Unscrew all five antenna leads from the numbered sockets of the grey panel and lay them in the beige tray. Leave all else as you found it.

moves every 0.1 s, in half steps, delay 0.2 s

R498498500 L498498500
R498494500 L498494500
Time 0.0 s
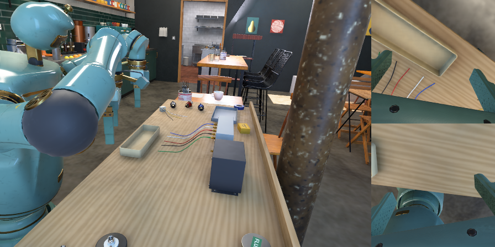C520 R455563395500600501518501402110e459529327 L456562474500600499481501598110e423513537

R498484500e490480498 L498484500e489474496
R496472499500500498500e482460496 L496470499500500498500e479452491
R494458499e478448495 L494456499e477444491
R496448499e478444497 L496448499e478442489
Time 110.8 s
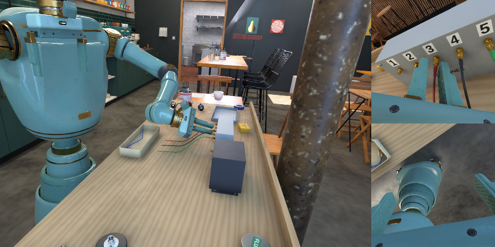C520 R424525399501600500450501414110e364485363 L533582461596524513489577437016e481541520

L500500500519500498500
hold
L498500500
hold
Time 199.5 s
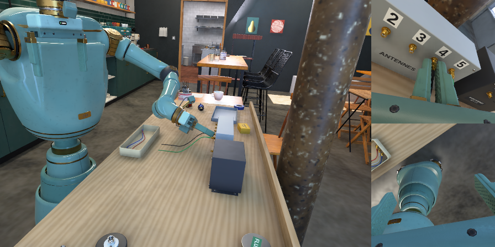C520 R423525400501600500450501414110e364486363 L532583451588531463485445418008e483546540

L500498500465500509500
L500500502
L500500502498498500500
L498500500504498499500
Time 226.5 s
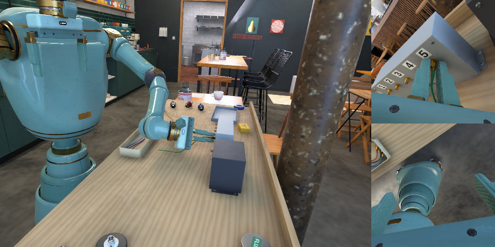C520 R424525399501600500450501414110e364486363 L531583443597519517492587451009e470544500

L500500502500500500497
hold
hold
L500500502496500501500
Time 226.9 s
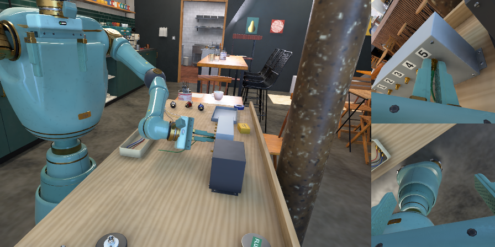C520 R424525399501600500450501414110e364486363 L530583443597519517492587451008e470544500

L500500502476500505500e514492513
L500502502451500510500
L500502502421500516500
L500504500400500519500
L500504500391500522500
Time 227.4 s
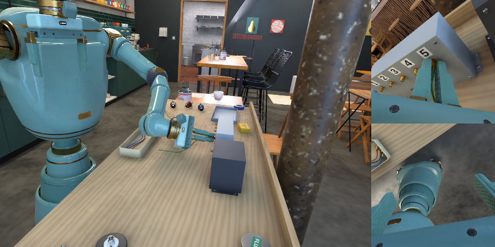C520 R424525399501600500450501414110e364485363 L530583443596525513489576436008e473543503

L500504498387498523500e527510584
L500502498389498523500
L500502498387498523500
L500500498389498523500
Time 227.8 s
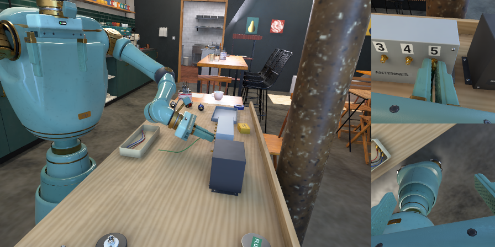C520 R423525400501600500450501414110e364486363 L531583443592538486482507402008e480544520

L500500498391500524500e487534559
L500500498412500520500
L500500498435498515508
L500500498465498509500
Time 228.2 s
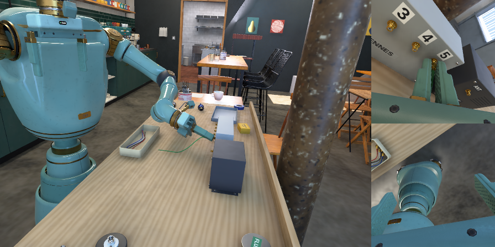C520 R423525400501600500450501414110e364486363 L531583442586527457487430429008e480550535

L500500498
hold
L500498502504500499500
L500500502524500495500
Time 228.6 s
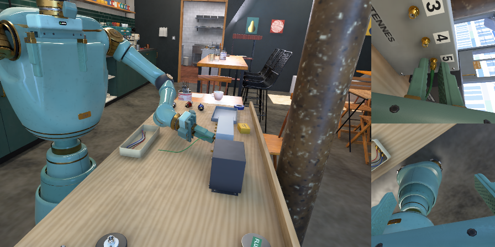C520 R424525399501600500450501414110e364485363 L531583442585518451492411454016e477555538

L500502500549498490500
L500500500577498484500e520464463
L500502502600500481500
L499500504611500479500
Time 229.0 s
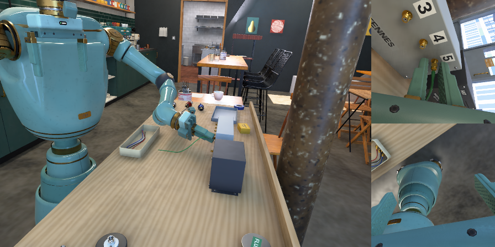C520 R424525399501600500450501414110e364485363 L531583442586523455489422439016e478553537

L497500503613498479500
L499498504615498480500
L499498504613498479500e480480412
L499496504613498479500
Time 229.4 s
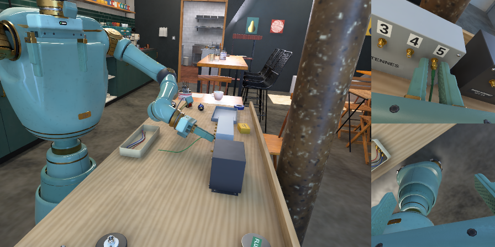C520 R424525399501600500450501414110e364485363 L531583443591537480483489402016e480546524

L500494502609498478500
L498496502588498482500
L498496502562498487500
L498498502534500495500
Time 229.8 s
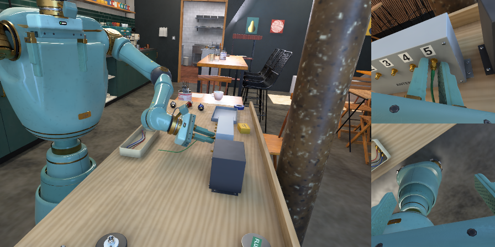C520 R424525399501600500450501414110e364485363 L531583443596526512488574433016e473543503

hold
L500498500500500500500
hold
hold
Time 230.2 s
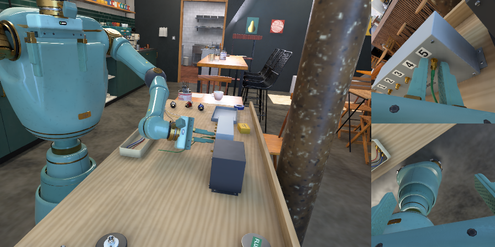C520 R424525399501600500450501414110e364486363 L530583443597519517491587451016e471543500

L498500500500500500495
hold
L500500502500500500497
L500498502
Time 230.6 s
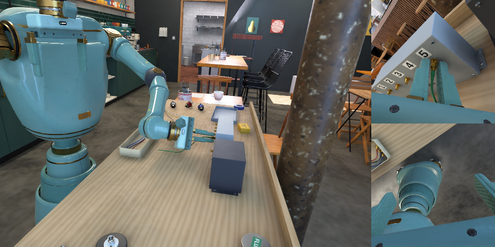C520 R424525399501600500450501414110e364486363 L531583443597519517491587451011e470543500

L500498502500500500497
hold
L500500502496500499500
L500500502477500503500
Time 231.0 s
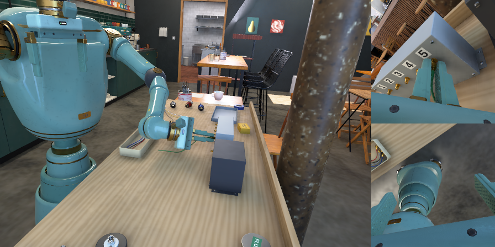C520 R424525399501600500450501414110e364486363 L530583443597519517491587451008e470543500

L500502500451500510500
L500502500421500516500e534496552
L500504500400500519500
L500504500389500521500
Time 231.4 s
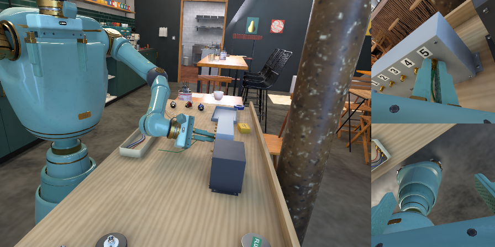C520 R424525399501600500450501414110e364486363 L530583443596527511488571431008e475543506

L500504500387500523500
L500502498387498523500e517514581
L500502498389498523500
L500500498389498523500
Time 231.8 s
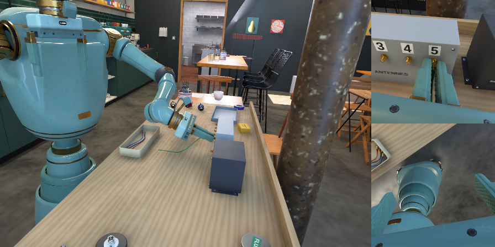C520 R423525400501600500450501414110e364486363 L531583443591538485482506402008e480544520

L500500498395498522500
L500498498414498518500e486534538
L500498498435500515508
L500500498465500509500
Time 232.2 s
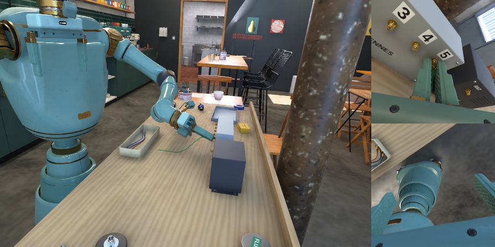C520 R423525400501600500450501414110e364486363 L531583442586527458487430429008e479551535

L500502500491498502500
L498500502522498494500
L500500502549500490500
L500502502579500486500e518464465
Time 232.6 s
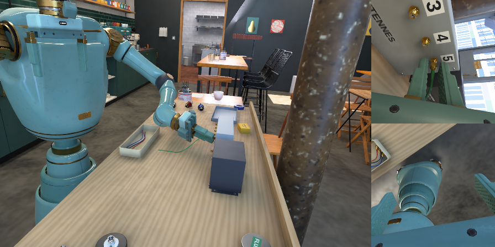C520 R424525399501600500450501414110e364486363 L531583442585519451491413451016e478554538

L500502502600498481500
L500500502609498478500
L499500504613498479500e500470422
L499500504615498480500
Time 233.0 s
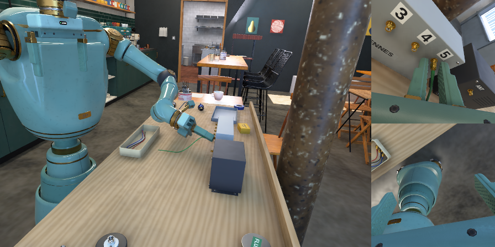C520 R424525399501600500450501414110e364485363 L531583442588532465485449415016e481548531

L499498504613498479500
L497496503613498479500
L498496502609498478500
L498496502590500482500
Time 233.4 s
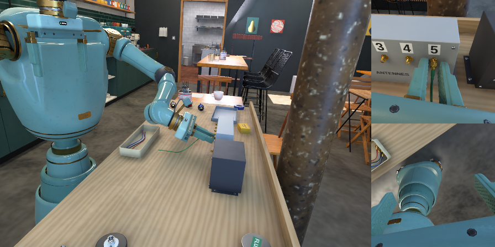C520 R424525399501600500450501414110e364486363 L531583443593536496484531406016e479543514

L498494502564500489495
L500496502534498493500
L500498500511498496497
L498500500
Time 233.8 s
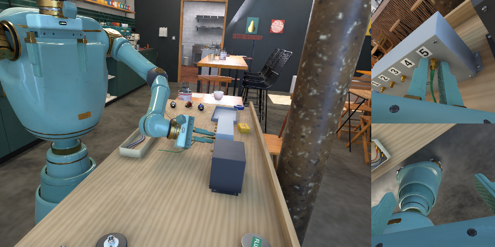C520 R424525399501600500450501414110e364486363 L530583443597521516490584446011e471543501

L498498502500500500497
hold
L498498502496500501500
L500500502474500505500e513492515
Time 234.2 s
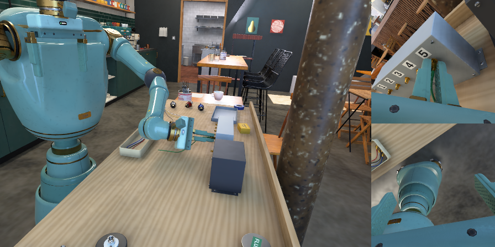C520 R424525399501600500450501414110e364486363 L531583443597519517492587451008e470544499

L500500500451500510500
L500502500423500514500
L500502500400500519500
L498502500389500521500
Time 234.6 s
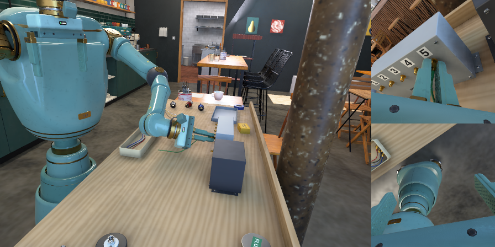C520 R424525399501600500450501414110e364486363 L531583443596527511488571431008e475543506

L498502500389500521500e527510584
L498502498387500521500
L498502498387498523500
L498500498391498524500
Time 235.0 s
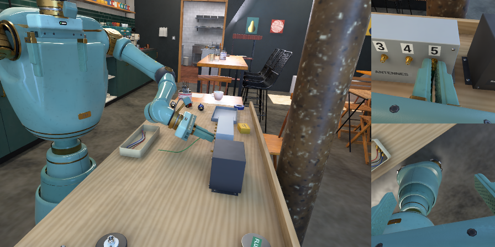C520 R424525400501600500450501414110e364486363 L531583443592538486482507402008e480544520

L498498498393500524500e489534559
L498498498412500518500
L498498498435498515508
L498498500465498509500
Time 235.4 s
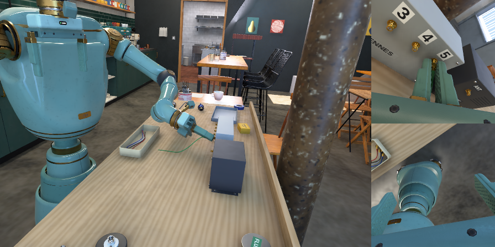C520 R424525400501600500450501414110e364486363 L531583442586527457487430429008e480550535

L500502502493498503500
L500500502522500494500
L500500502549500490500
L500502502579498486500e520462463
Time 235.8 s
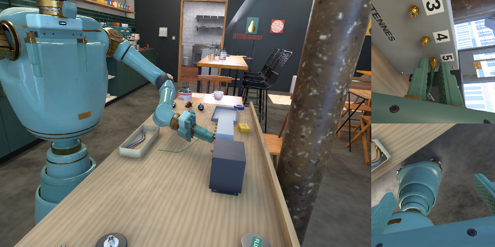C520 R424525399501600500450501414110e364486363 L531583442585518451492412453016e477554538

L500502502600498481500
L502500502611500479500
L499500504613500479500
L499500504613498479500
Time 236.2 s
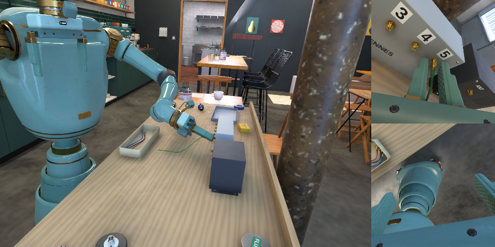C520 R424525399501600500450501414110e364485363 L531583442588532465485449415016e481548531

L499498504613498479500e478482411
L500496502613498479500
L500494502609498478500
L498496502590498482500
